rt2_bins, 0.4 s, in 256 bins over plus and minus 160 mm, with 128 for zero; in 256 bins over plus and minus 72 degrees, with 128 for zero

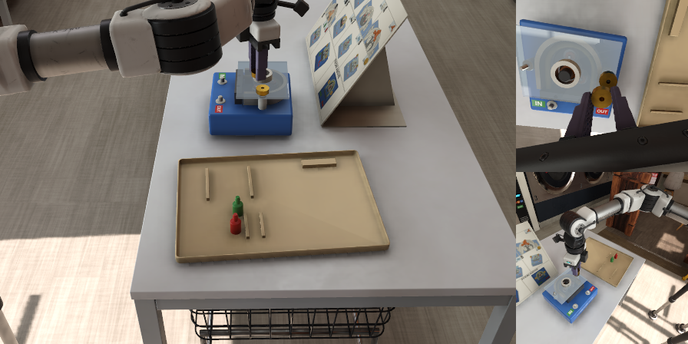R 764 253 147, -1 0 -100, 16 -99 0, 25. Base. Camera 534 -769 750, 17 75 -64, 98 -22 0

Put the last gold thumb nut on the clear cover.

0 149 195 127 127 128 171 255 128 128 128
